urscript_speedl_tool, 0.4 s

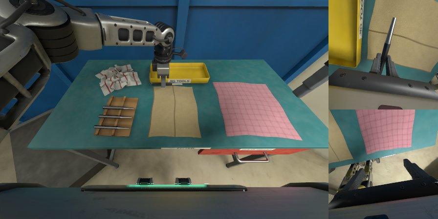R 379 184 181, 0 100 0, 100 0 0, 110. L -4 365 411, 0 100 -1, 1 -1 -100, 16. Base. Head 0 55. Camera 1298, 0 82 57, 100 0 0

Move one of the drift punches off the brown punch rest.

speedl(in_tool([0.000, 0.000, 0.000, 0.00, 0.00, 0.00]), a=5) # right
rq_move(0) # right
speedl(in_tool([0.078, -0.021, 0.085, 0.01, 0.00, 0.00]), a=5) # left
rq_move(255) # left
set_base([0.000, 0.000, 0.000])
set_head([0.00, 0.00])
